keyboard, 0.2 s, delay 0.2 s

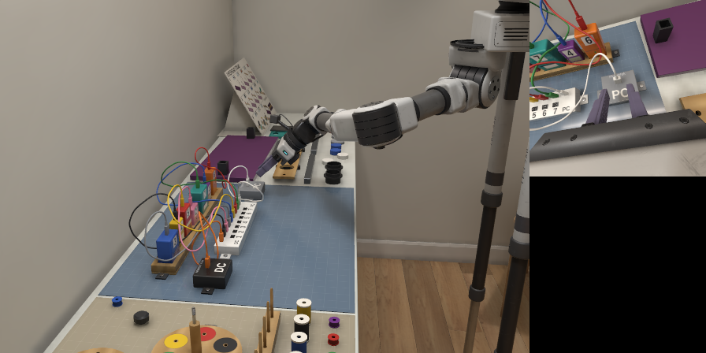R -18 537 1520, -71 70 12, 15 -1 99, 31. Base. Camera 1381, -1 34 94, 100 2 0

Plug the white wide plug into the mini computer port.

> d14 r18 s2 z19
